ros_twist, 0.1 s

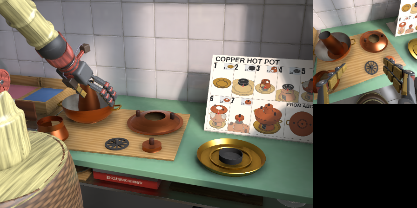R 481 -37 978, 60 -15 -78, -23 -97 1, 114. Camera -525 -562 1419, 88 28 -39, 29 -96 -3

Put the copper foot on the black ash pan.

twist: {linear: {x: -0.010, y: 0.232, z: 0.014}, angular: {x: -0.01, y: -0.03, z: 0.11}}
gripper: {position: 0.114}
